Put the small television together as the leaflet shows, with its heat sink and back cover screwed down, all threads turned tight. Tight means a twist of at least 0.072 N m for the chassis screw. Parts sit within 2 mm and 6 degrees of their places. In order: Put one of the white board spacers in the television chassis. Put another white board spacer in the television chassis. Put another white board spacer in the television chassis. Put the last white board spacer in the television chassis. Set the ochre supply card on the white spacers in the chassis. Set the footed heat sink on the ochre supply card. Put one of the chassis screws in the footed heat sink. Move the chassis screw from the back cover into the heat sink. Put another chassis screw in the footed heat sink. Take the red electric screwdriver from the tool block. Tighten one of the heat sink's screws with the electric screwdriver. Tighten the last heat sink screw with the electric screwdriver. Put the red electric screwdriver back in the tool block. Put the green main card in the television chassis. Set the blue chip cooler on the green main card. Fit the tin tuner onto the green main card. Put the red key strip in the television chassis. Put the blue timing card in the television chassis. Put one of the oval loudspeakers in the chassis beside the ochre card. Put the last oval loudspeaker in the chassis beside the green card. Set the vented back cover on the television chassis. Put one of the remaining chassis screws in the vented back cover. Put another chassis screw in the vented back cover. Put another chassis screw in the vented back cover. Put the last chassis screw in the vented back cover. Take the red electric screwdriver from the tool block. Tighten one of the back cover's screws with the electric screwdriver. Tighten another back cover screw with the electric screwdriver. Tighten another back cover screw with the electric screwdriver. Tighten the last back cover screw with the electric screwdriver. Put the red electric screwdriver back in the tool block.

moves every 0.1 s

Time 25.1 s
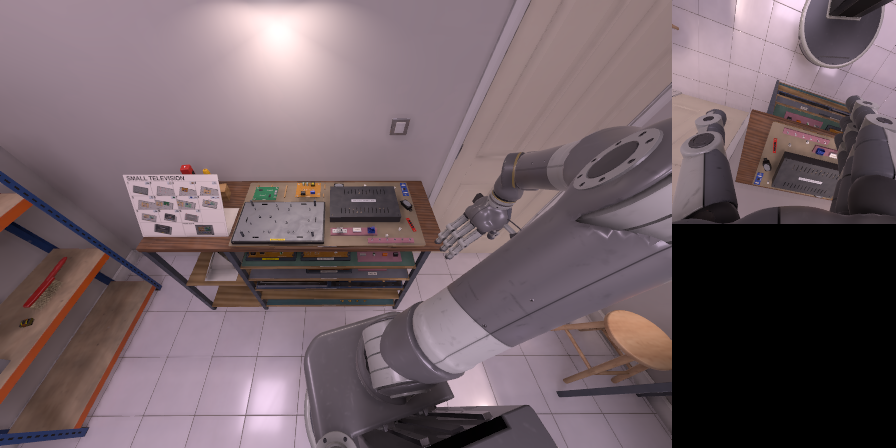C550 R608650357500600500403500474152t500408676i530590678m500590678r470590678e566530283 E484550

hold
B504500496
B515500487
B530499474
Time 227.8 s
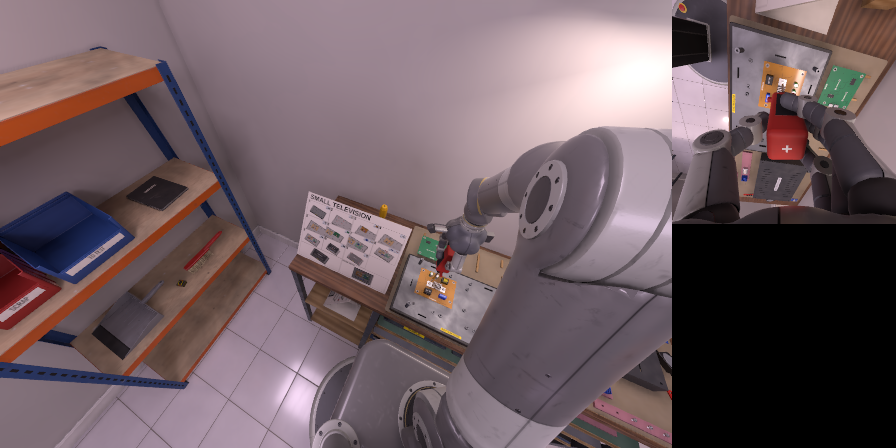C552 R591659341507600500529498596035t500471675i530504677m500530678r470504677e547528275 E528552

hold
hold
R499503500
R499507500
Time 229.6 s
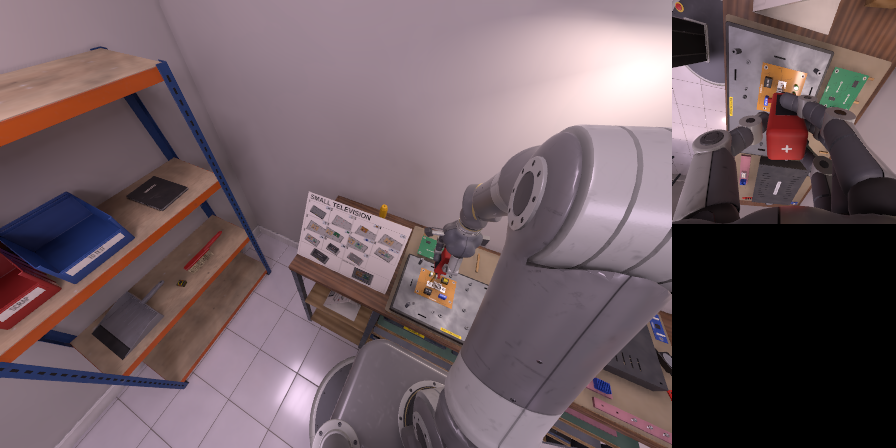C552 R591664341507600500529498596035t500471675i530504677m500530678r470503677e547529278 E528552

hold
hold
R500503500
R500503500
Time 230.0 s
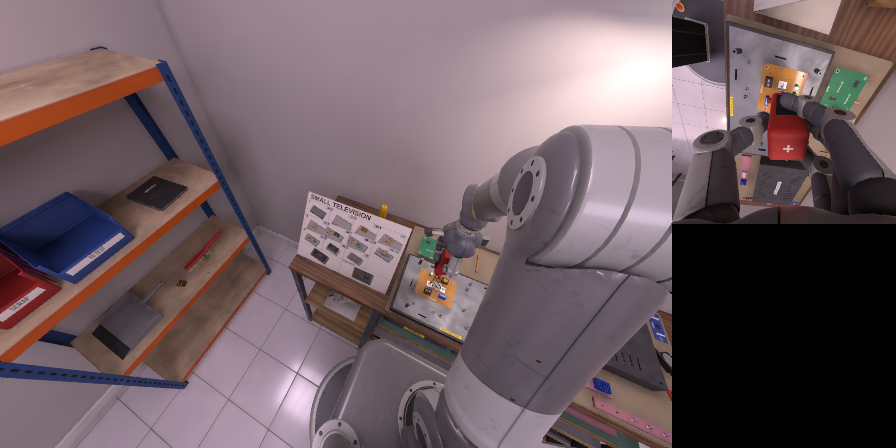C552 R590664341507600500529498596035t500472675i530504677m500530678r470503677e547529278 E528552

hold
hold
Ri500499499m500474490r500492497
hold
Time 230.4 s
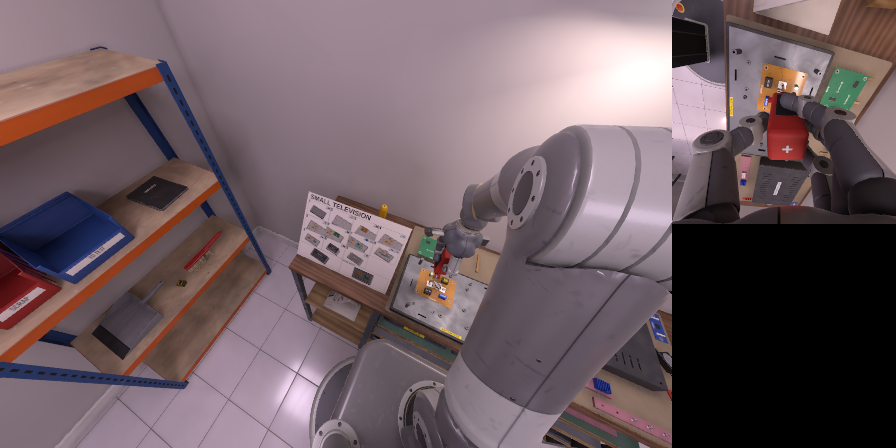C552 R591664341507600500529498596035t500472675i530504677m500530678r470503677e547529278 E528552

R500503499
hold
hold
hold
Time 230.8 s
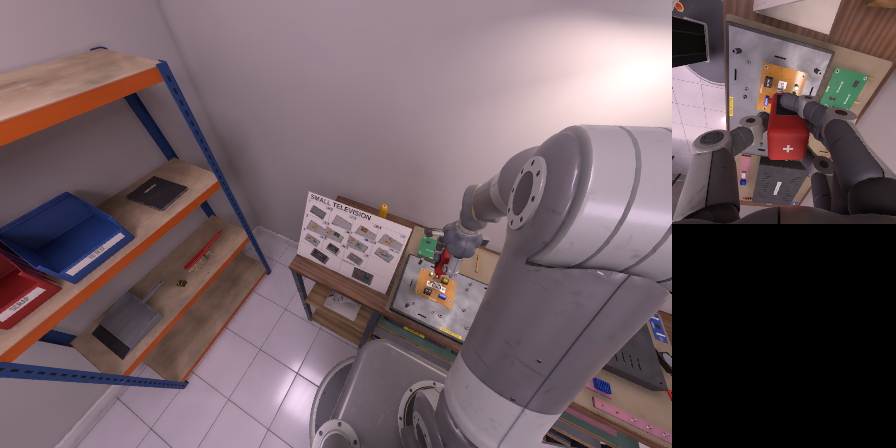C552 R591664341507600500529498596035t500472674i530504677m500531677r470503677e547529278 E528552

R500503500
hold
R500503500
hold
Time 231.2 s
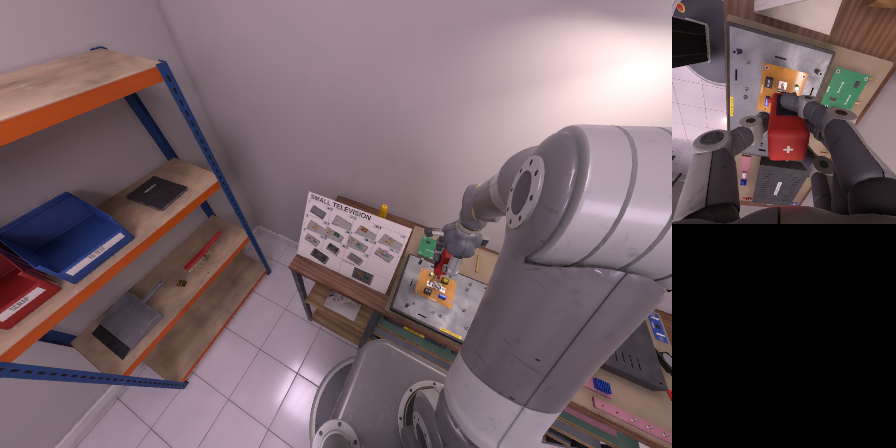C552 R590664341507600499529498596035t500472674i530504676m500531677r470504677e547529279 E528552

hold
R500504499
hold
R500503499
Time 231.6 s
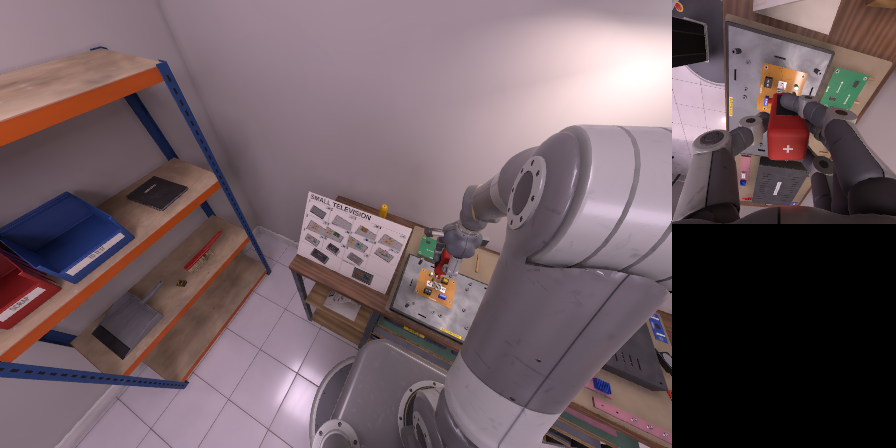C552 R591664341507600500529498596035t500472674i530504677m500531677r470503677e547529278 E528552

hold
hold
R500503500
hold
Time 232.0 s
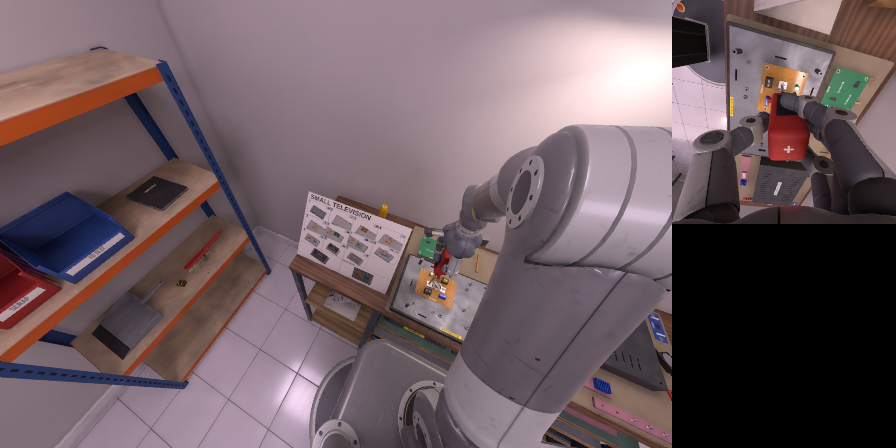C552 R591664341507600499529498596035t500472674i530504676m500531677r470504677e547529279 E528552

R500503500
Ri500499501m500473490
hold
hold
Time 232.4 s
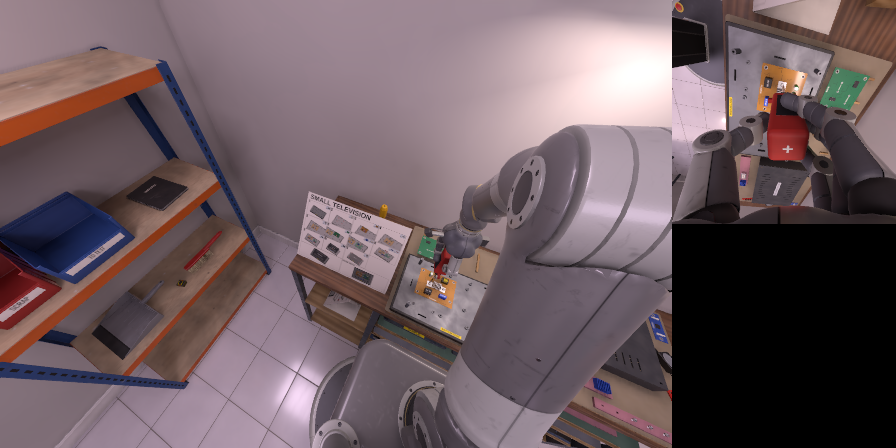C552 R591664341507600500529498596035t500472674i530504677m500531677r470503677e547529279 E528552

R500504499
hold
hold
hold
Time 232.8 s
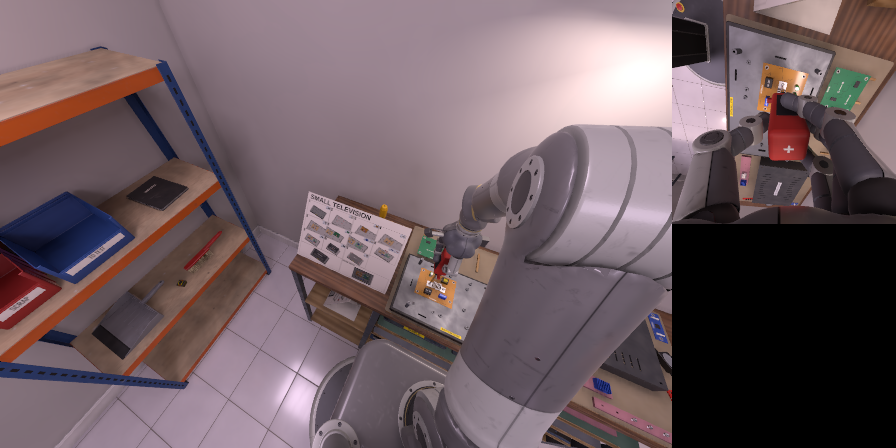C552 R591665341507600500529498596035t500472674i530504677m500531677r470504677e547529279 E528552

R500503500
hold
hold
R500502500
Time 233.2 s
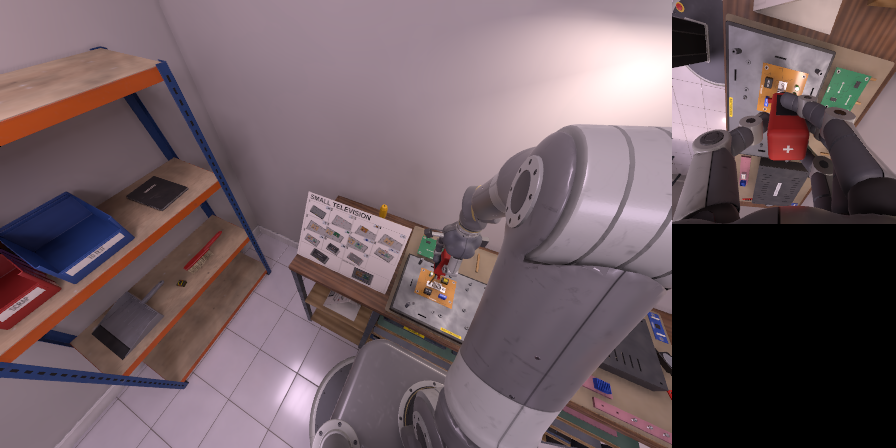C552 R591665341507600500529498596035t500472674i530504678m500531677r470503677e547529279 E528552

hold
R499503500
hold
hold
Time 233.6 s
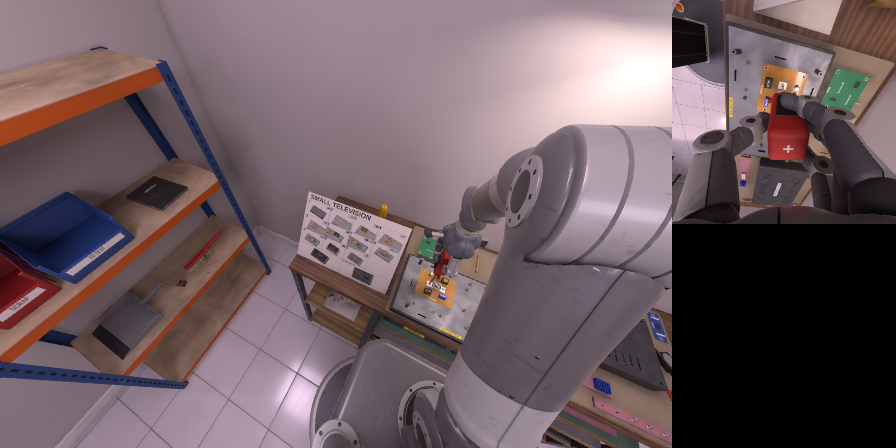C552 R590665341507600500529498596035t500472674i530504678m500531677r470503677e547529279 E528552

hold
hold
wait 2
R500503500
hold
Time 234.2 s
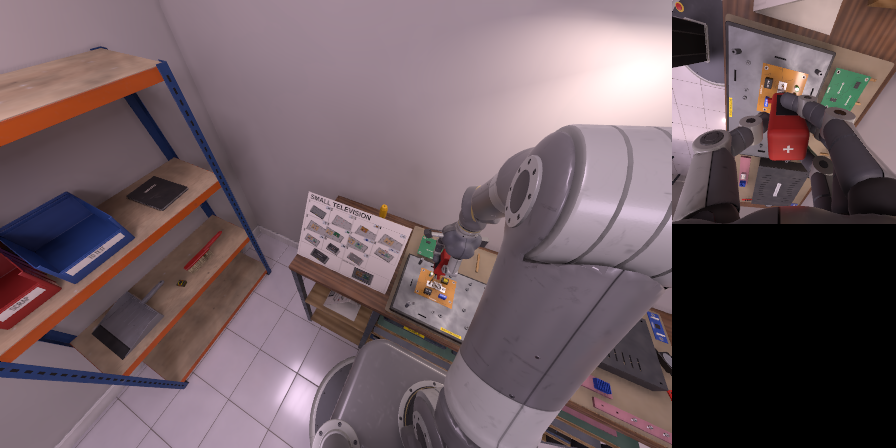C552 R591665341507600500529498596035t500472674i530504678m500531677r470503677e547529279 E528552

hold
R500504500
hold
hold
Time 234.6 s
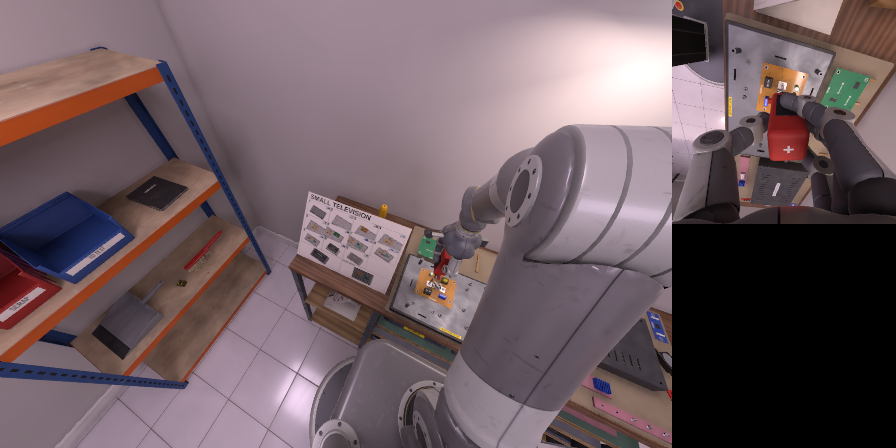C552 R591665341507600500528498596035t500472674i530504677m500531677r470503677e547529279 E528552

R499503500
hold
Rt500525490i500499499m500472489r500493497
hold
hold
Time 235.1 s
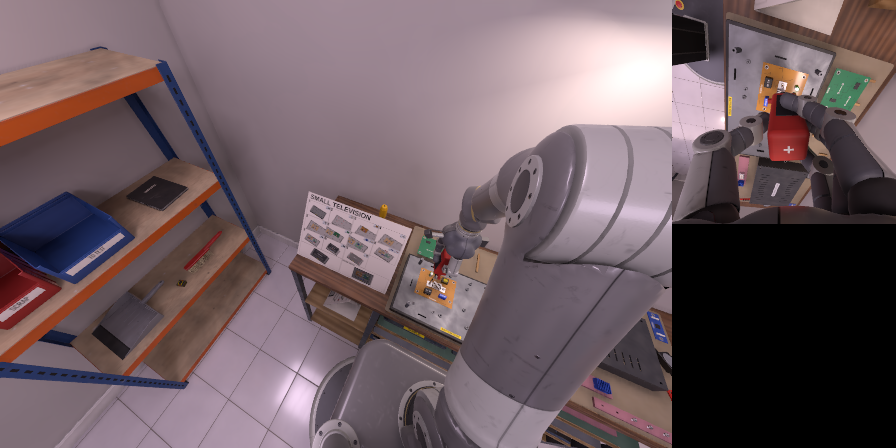C552 R591665341507600500527498596035t500473674i530504677m500531677r470503677e548529279 E528552

R499502500500498500500
R499499500500495500500
R500491500500497500500
R502482499
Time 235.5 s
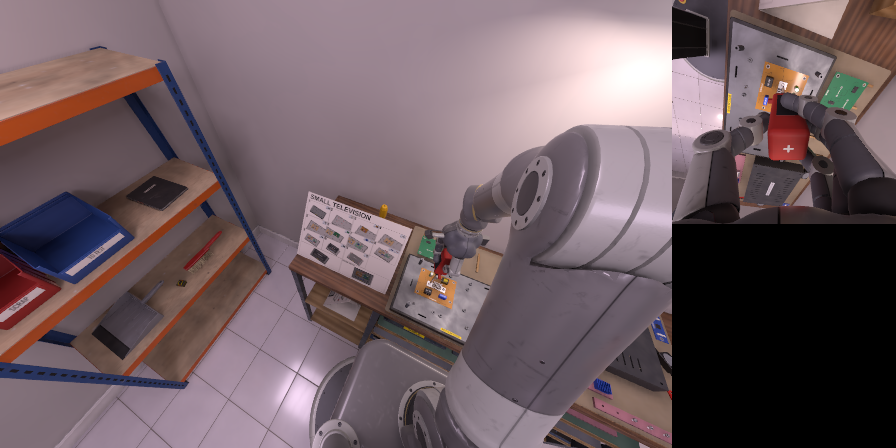C552 R591663340507600500522499597035t500473674i530504677m500531677r470502677e548529277 E528552

R508474495501502499500r500495498
R514473491501503499500
R520484488500504500500
R524499487500504500500
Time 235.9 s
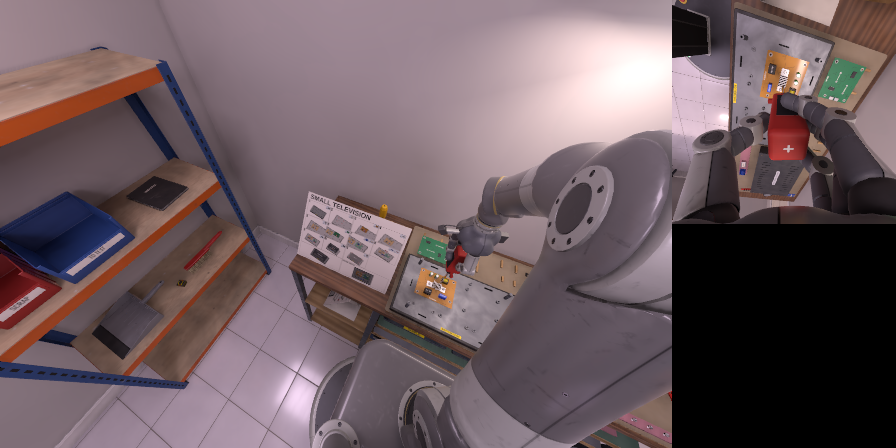C552 R598655336508600501527497596035t500473674i530504677m500531677r470502677e549526270 E528552

R519510490500503500500
R512512493500502500500
R505508496
hold
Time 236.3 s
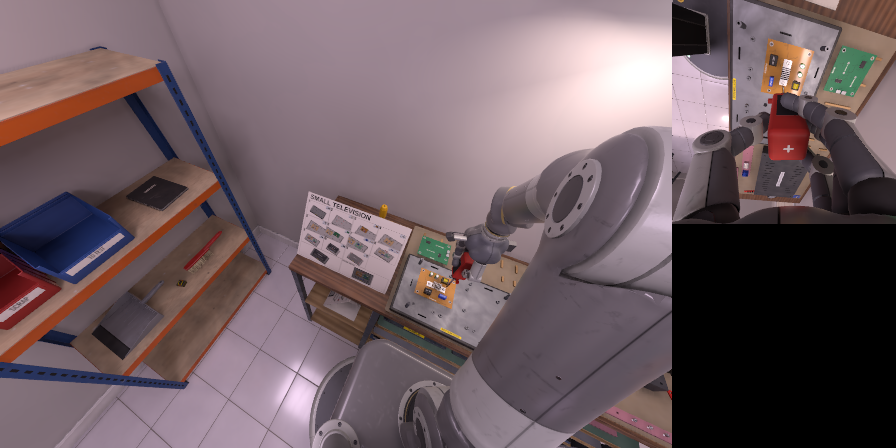C552 R602659334507600500529497596035t500473674i530504677m500531677r470502677e551527273 E528552

R500499500
hold
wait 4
R501504499501500501500
R503508498502500502500
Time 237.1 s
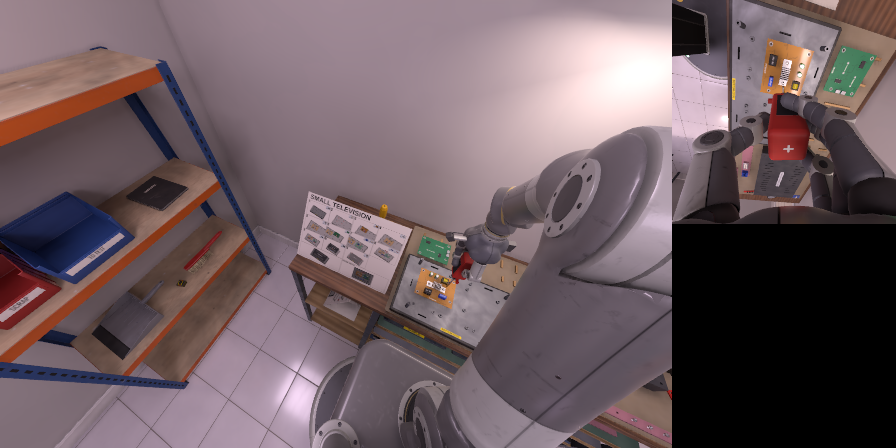C552 R602660334507600501529497596035t500473674i530504677m500531677r470502677e551527273 E528552

R502508499
R500505500
R499504500
R500504499
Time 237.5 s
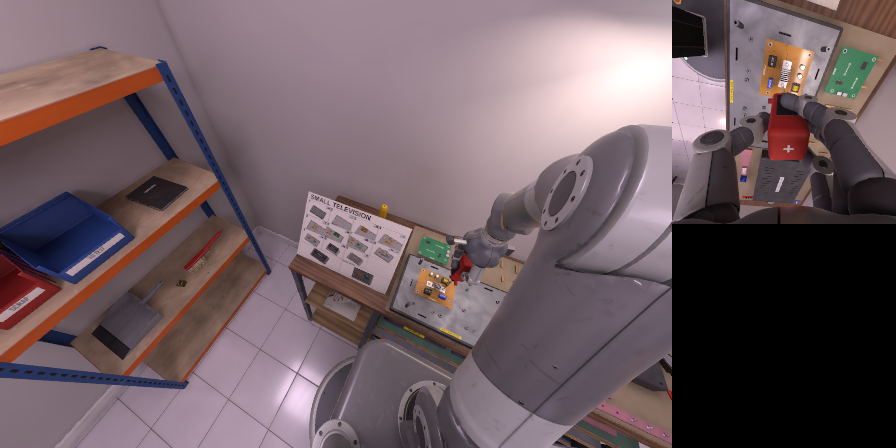C552 R603663333506600502529496596035t500473674i530504677m500531677r470502677e552528275 E528552

hold
hold
hold
hold
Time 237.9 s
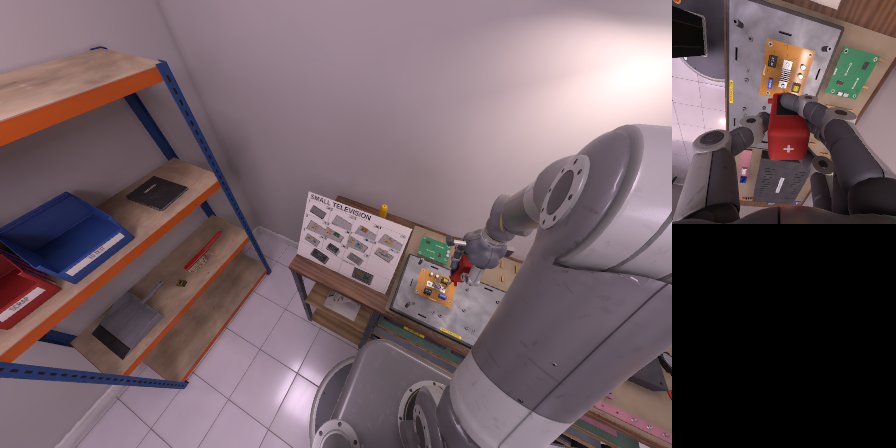C552 R603664333506600502529496596035t500473674i530504677m500531677r470502677e553528276 E528552

R500501500
R500503500
R500504500
R500504500
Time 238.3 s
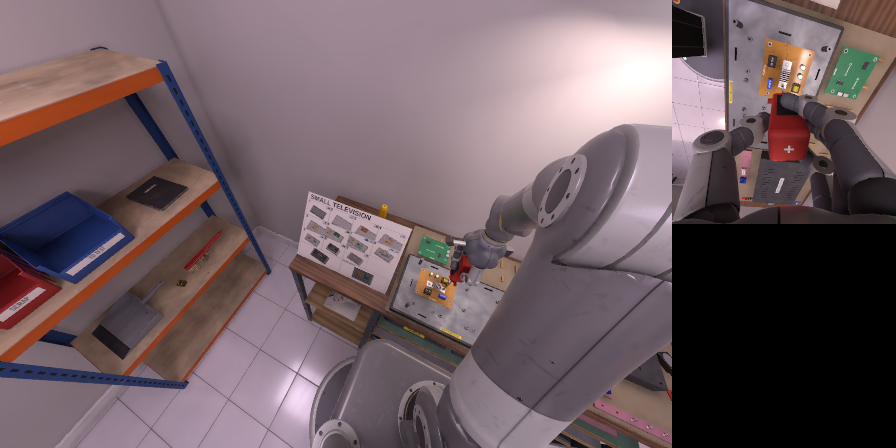C552 R603665334506600502529496596035t500473674i530504677m500531677r470502677e553528276 E528552

hold
hold
Rt500524491m500471489r500496498
hold
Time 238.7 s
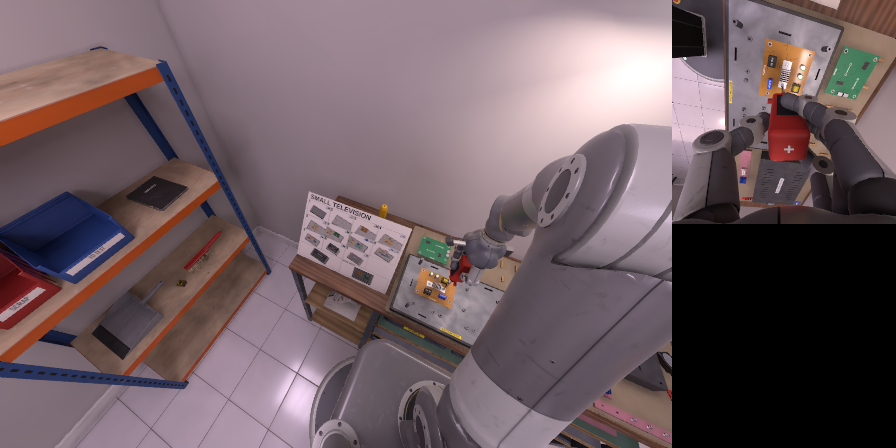C552 R603665334506600502529496596035t500473674i530504677m500531677r470502677e553528276 E528552

hold
hold
hold
hold
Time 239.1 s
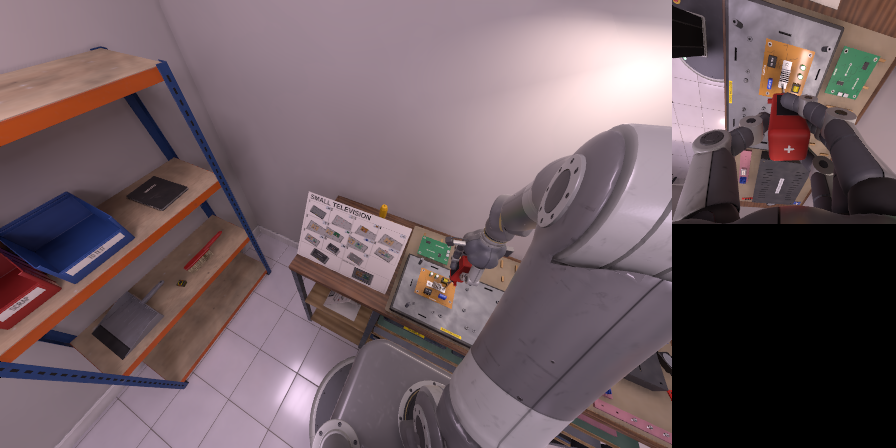C552 R603665334506600502529496596035t500473674i530504677m500531677r470502676e553528276 E528552

hold
R500504499
hold
hold
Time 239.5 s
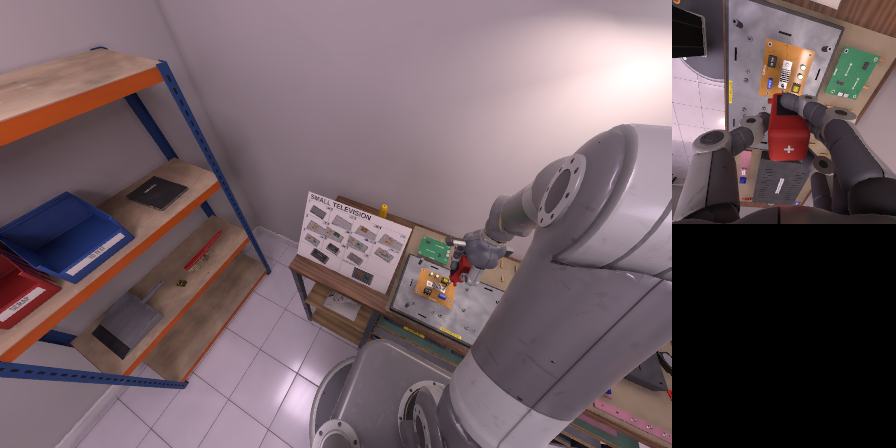C552 R603665334506600502529496596035t500473674i530504677m500531677r470502676e553528277 E528552

hold
hold
hold
hold
